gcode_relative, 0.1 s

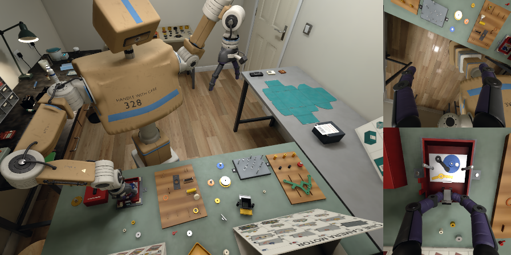R 286 -258 51, -15 7 -99, 42 91 0, 14, tips 0 -15 145, 0 16 146. L 298 282 478, 0 0 -100, 0 -100 0, 126, tips 0 75 146, 0 -74 147. Base. Camera 767 -220 888, -58 40 -71, 58 81 -1

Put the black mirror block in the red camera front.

T1 G91 G1 X0.8 Y0.0 Z-3.7 A0.0 B0.0 C0.0 S0.1
